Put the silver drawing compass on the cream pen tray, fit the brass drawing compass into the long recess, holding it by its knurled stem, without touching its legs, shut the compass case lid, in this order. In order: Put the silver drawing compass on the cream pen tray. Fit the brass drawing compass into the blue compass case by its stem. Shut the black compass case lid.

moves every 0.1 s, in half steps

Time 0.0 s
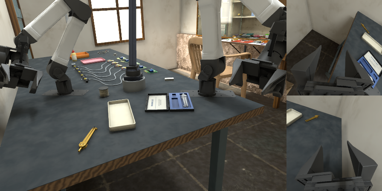C522 R402549397534546418428456446075 L560549363436552444429488570075

hold
L497502502499504498500
L493504507498512492488
L488506512494520487500
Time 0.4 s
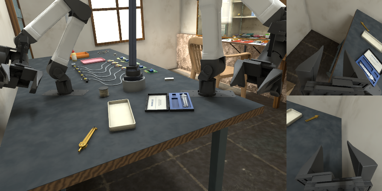C522 R402549397534546418428456446075 L559549364435552445431490572063

L484508517492530484492
L481508519492534484500
L480508521491536482491
L479508522491536482500
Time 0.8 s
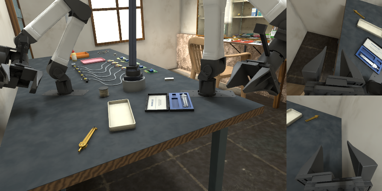C522 R402549397534546418428456446075 L555551368430558458451503587046

L479508522490536483488
L480506521490536483500
L481506523490536483492
L481506523490536483500
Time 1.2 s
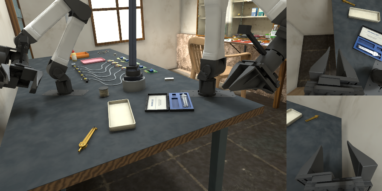C522 R402549397534546418428456446075 L551552372428563471474514596026

L480506524490536483492
L481506523490536483500
L482504525490536483500
L484504524490536483500
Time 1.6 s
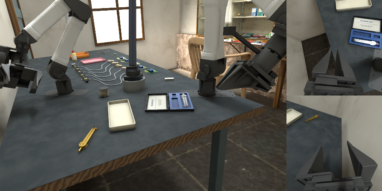C522 R402549397534546418428456446075 L548553377430569483497522598018

L484504524490536483500
L484506524490536483500
L485506526490536483500
L485506526490536483500
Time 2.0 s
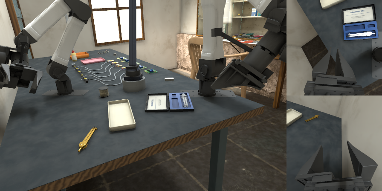C522 R402549397534546418428456446075 L545555382436577496527528592018

L486504523490536483500
L486504523491536482500
L487504522491536482500
L487506522491538482500
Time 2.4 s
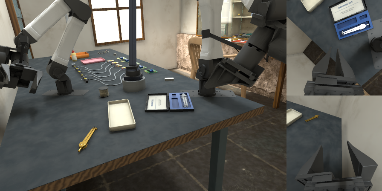C522 R402549397534546418428456446075 L542556386444583505549528582018

L486506520490536483500
L486506520490536483500
L486504520490536483500
L487506522491536482500
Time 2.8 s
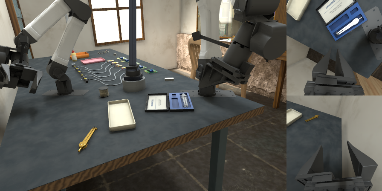C522 R402549397534546418428456446075 L539557391458590512573526563018

L489506521490536480500
L488506519489536481500
L486506520490536483500
L486508520490536483500
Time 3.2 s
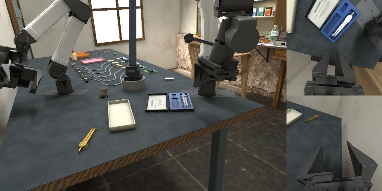C522 R402549397534546418428456446075 L536558395473595514589520541018

L487508522490536483500
L487508522490536483500
L487506522490534483500
L489508521490534483500
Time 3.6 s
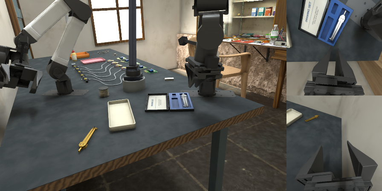C522 R402549397534546418428456446075 L534560399487598512598511517018

L489510521490536483500
L491512520492534484500
L492514517493530485500
L494518513495520491500
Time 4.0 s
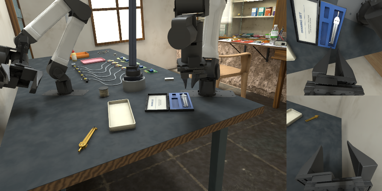C522 R402549397534546418428456446075 L532562402499600508600501494018

L496526512
L498522508499502498500
L499512503
hold
L500502500
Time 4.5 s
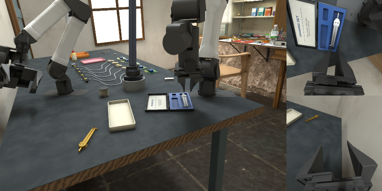C522 R402549397534546418428456446075 L532565403500600507600500492018

hold
L501514502503500501500
L498532504507498503500
L496546505508498505500
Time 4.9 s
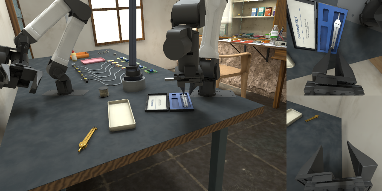C522 R402549397534546418428456446075 L531569404499600510600502493018

L497548502
L498542501502500503500
L498528501
L498516501
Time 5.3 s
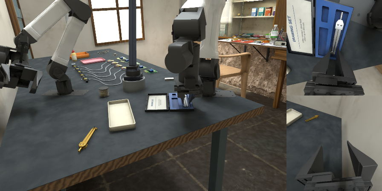C522 R402549397534546418428456446075 L531576404497599511600504493018

L500508500
hold
hold
L501502502502500499482
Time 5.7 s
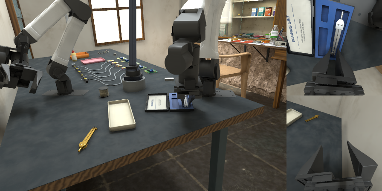C522 R402549397534546418428456446075 L531577404497599511600504493018

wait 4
L500502500500500500500
hold
hold
L497478499
L488456496
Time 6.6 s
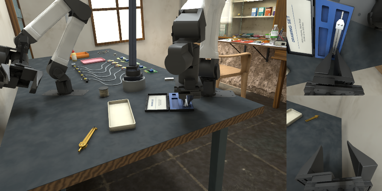C522 R402549397534546418428456446075 L531576404498599512600503493011

L455446480500494500500
L421452471500488500500
L401466464500484500500
L394480464500484500500
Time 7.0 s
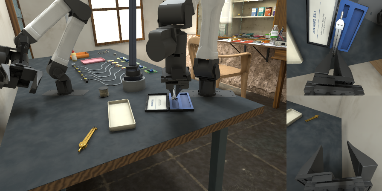C522 R402549397534546418428456446075 L520567400497599511600503498011

L388488463502484499500
L389494465502484499500
L389496465502484499500
L390500466502484499500
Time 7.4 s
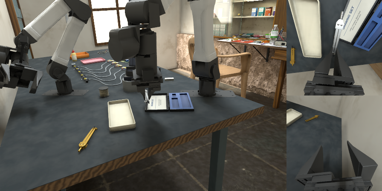C522 R402549397534546418428456446075 L496565391496599510599503511011

L401504469503486498500
L417512476503488498500
L445520487503492498500
L472524496
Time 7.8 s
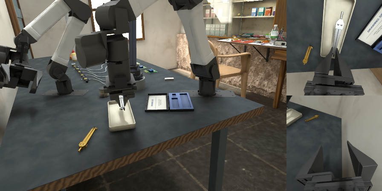C522 R402549397534546418428456446075 L480566386496599511598502519011

L491516501
hold
hold
hold
L494524501
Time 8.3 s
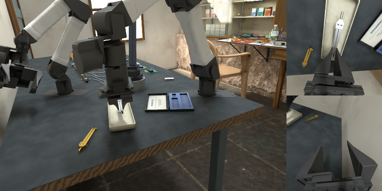C522 R402549397534546418428456446075 L479569386497599511598501520011

L492544502
L496544505
L498526504
L498510504
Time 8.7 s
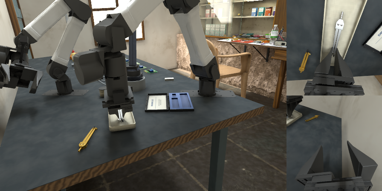C522 R402549397534546418428456446075 L478576386497599511598501520011

hold
L500504504
hold
L499504505503500501517
hold
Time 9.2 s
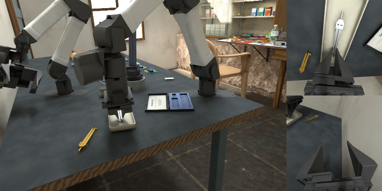C522 R402549397534546418428456446075 L478576386496599511598501520013

hold
hold
L499500503
L498482501
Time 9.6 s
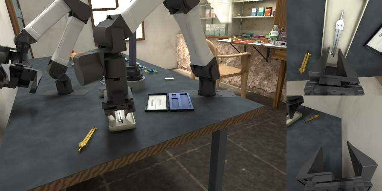C522 R402549397534546418428456446075 L478576386496599512598501520028

L495460491500502500500
L477448467488508500503
L465450442477514500500
L460468423469518500500
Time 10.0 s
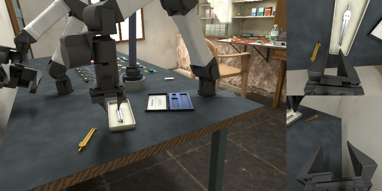C522 R402549397534546418428456446075 L473567380496600504599503515031

L460486423468518498500
L458498423468520498500
L458502423468520498500
L455504419468520498500
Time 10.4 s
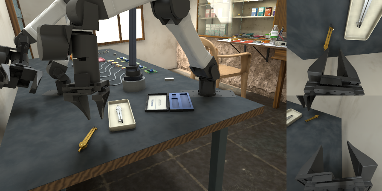C522 R402549397534546418428456446075 L464566362495598480600505499031

L455506419469518500500
L461510428472516501500
L468516444477514497500
L481524465486510497500
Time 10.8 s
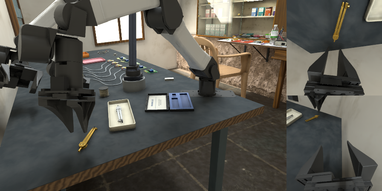C522 R402549397534546418428456446075 L457567349493593464599503488031

L490528480
L496520493
hold
hold
L502506499
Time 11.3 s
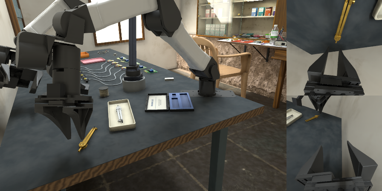C522 R402549397534546418428456446075 L456570348492592463599503487031

hold
hold
L504528495499498498500
L506548491499496498500
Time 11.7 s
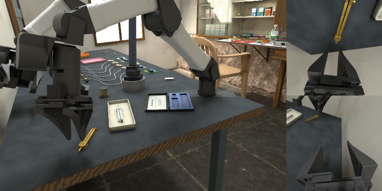C522 R402549397534546418428456446075 L456572347493592462599503488031

L507546496
L504528495
L502518496
L502514496
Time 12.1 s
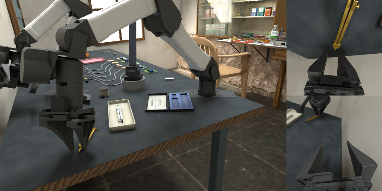C522 R402549397534546418428456446075 L457578347493592462599503489031

L505512497
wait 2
L504504495
L505500492500500500469
L504498491
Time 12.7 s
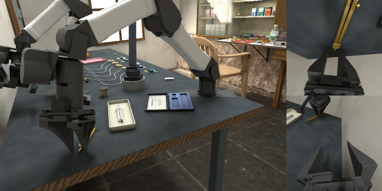C522 R402549397534546418428456446075 L457578347493592462599503489031

hold
hold
hold
hold
L500476500
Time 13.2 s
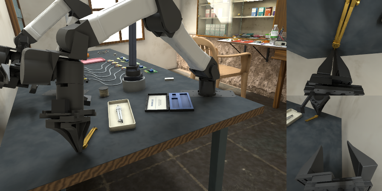C522 R402549397534546418428456446075 L457578346493592462599503489004

L505450501
L528430516
L551426537
L576440555498498501500
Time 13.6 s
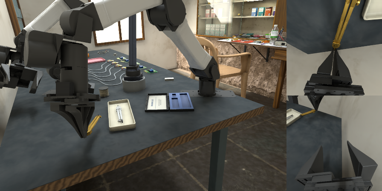C522 R402549397534546418428456446075 L463568349494592462599502489004

L588464563
L597486570
L601498570
L601502570
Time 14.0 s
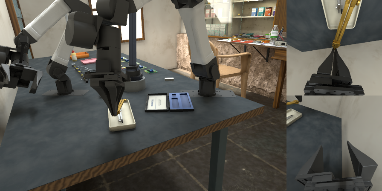C522 R402549397534546418428456446075 L481563362493592462599503490004

L598504569499498498500
L598504572
L597504570500498500500
L598502569
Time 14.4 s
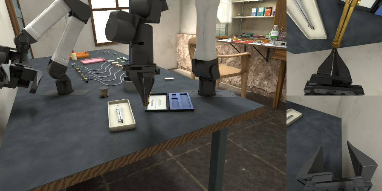C522 R402549397534546418428456446075 L498564374494592461600502490004

L600502568
L598504569498498501500
L595506571498498501500
L586514564498500501500
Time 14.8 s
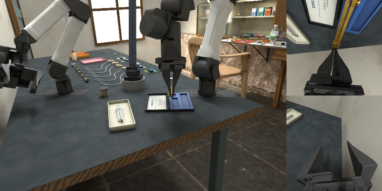C522 R402549397534546418428456446075 L520564389494591460600503492004

L573522554498500501500
L550530535
L523530519
L516526514
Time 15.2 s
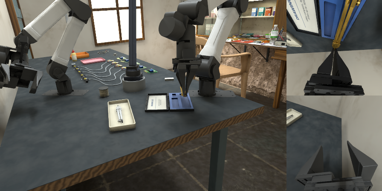C522 R402549397534546418428456446075 L529568395492590457600506492004

hold
L512510516
hold
hold
L519526519508504490500
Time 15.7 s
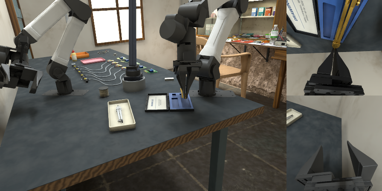C522 R402549397534546418428456446075 L529569395492590457600506492004

L525540522509504488500
L524538523505504490500
L509522511
L500512500496500500500
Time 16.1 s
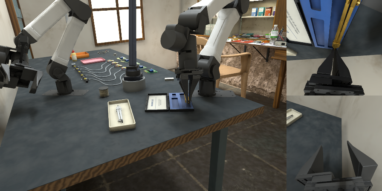C522 R402549397534546418428456446075 L532575398495591459600501490004

L500510500
L503510505500500500500
L504512510506500499500
L504514510510500496500
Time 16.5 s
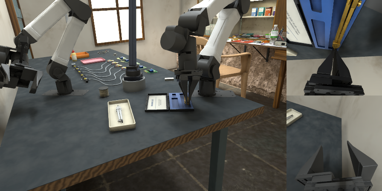C522 R402549397534546418428456446075 L532576398495591459600502491004

L504516507510502496500
L505516504508500498500
L506516506508500498500
hold
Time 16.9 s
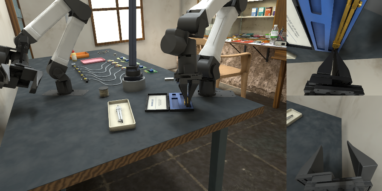C522 R402549397534546418428456446075 L532578399495593463600502491004

hold
L501500502498498501500
L497490499493498504500
L496486493490498504500
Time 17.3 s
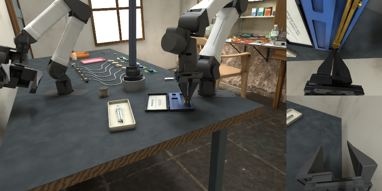C522 R402549397534546418428456446075 L531576398493592460600503491004

L498488489489498502500
L498492489
L498494492494500501500
hold
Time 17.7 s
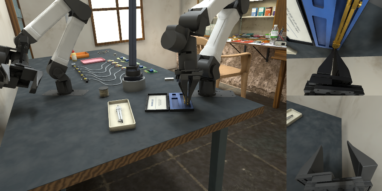C522 R402549397534546418428456446075 L531576397494590457600503492004

L498498497
hold
L498502497494500501500
L496504498491500501500
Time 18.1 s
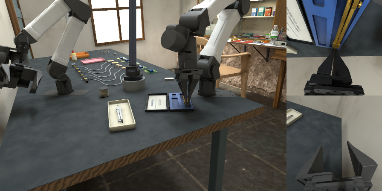C522 R402549397534546418428456446075 L531575397493589455600504491004

L497506499
L501508502502498499500
L501508502504500500500
L499508503504502500500
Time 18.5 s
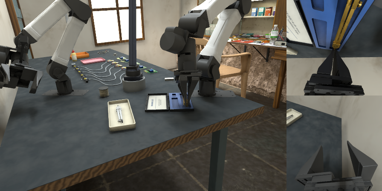C522 R402549397534546418428456446075 L531577397493589455600503491004

L499508503504500500500
L501510502506500499500
L501508502504500500500
hold
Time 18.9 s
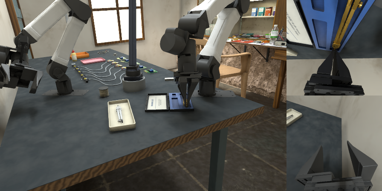C522 R402549397534546418428456446075 L530578397493590457600503491004

hold
L502506503502500499510
hold
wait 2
L502502503
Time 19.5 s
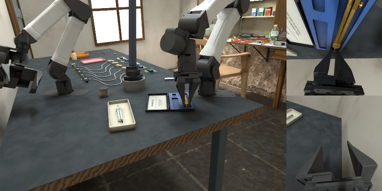C522 R402549397534546418428456446075 L530578397493590457600504491014

L499486503
L490468504504498500504
L464458506513498499500
L438462510522500498500
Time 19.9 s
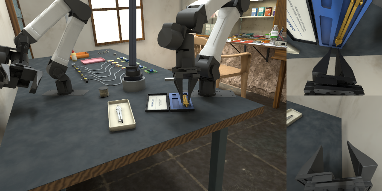C522 R402549397534546418428456446075 L529574398494591459600503492018

L420472514529500498500
L413482518534500498500
L407486520536500497500
L408488519534500498500
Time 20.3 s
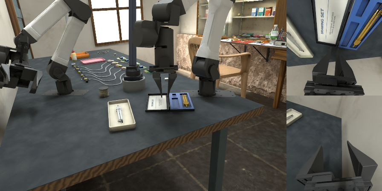C522 R402549397534546418428456446075 L511568401496598481600503493018

L420498518529500498500
L436510518524498497500
L461518512515500498500
L482522504506500499500
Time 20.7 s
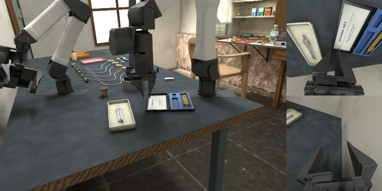C522 R402549397534546418428456446075 L498569404497600498600503494018

L494516501
hold
hold
hold
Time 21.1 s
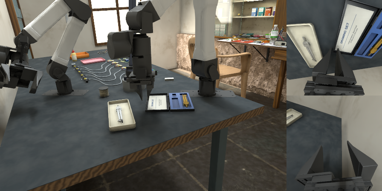C522 R402549397534546418428456446075 L497571404497600498600503494018

L502516499
L503530498
L503532501502502499500
L503524501
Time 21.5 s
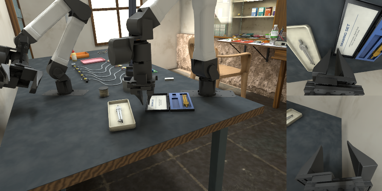C522 R402549397534546418428456446075 L498575404498600498600502493018

hold
hold
hold
L501502502500500500483
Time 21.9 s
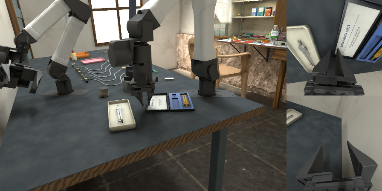C522 R402549397534546418428456446075 L498576404498600498600502493015

hold
L502502499
hold
L500498500501500506500
L497490499501500513500
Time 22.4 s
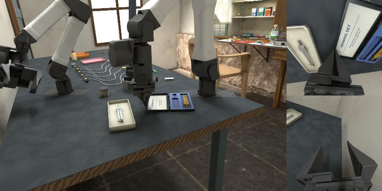C522 R402549397534546418428456446075 L498576404496600499600503493002

L497482499500500523500
L499476498501500532500
L502474499500500538500
L502474499501500539500
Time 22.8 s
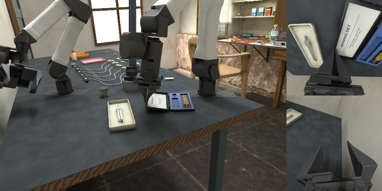C522 R402549397534546418428456446075 L498572404477597499597523494002

L504472500501500539500
L506472499501500539500
L506472499501500539500
L509474499501500539500
